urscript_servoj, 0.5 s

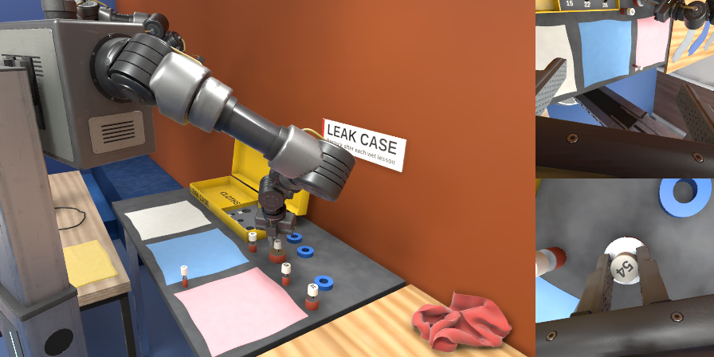R joints 46 49 -82 105 -48 -41 104, 460 -276 853, 32 12 -94, 35 -94 0, 24. L joints 117 40 -117 95 -44 48 131, 535 176 1256, -16 -63 -76, -47 -63 62, 110. Torso joints 890. Base. Camera -350 -877 1427, 74 59 -34, 63 -78 1
servoj([0.8102, 0.8496, -1.4318, 1.8381, -0.8295, -0.7083, 1.8220]) # right
rq_move(199) # right
servoj([2.0457, 0.6989, -2.0394, 1.6606, -0.7654, 0.8321, 2.2922]) # left
rq_move(0) # left
set_torso([0.890])
set_base([0.000, 0.000, 0.0000])

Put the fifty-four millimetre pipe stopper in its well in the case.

servoj([0.9544, 0.8526, -1.4123, 1.9718, -1.0835, -0.6861, 2.0834]) # right
rq_move(212) # right
servoj([2.0449, 0.6989, -2.0407, 1.6585, -0.7652, 0.8333, 2.2900]) # left
set_base([0.000, 0.000, -0.0003])
